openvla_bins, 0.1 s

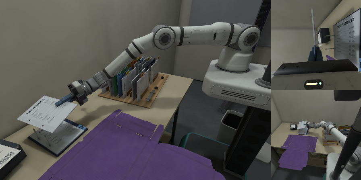R -343 67 644, -72 53 -45, 12 73 67, 3. Base. Camera 535, -3 -86 -51

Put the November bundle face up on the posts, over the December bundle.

128 136 133 126 131 132 1 128 128 128
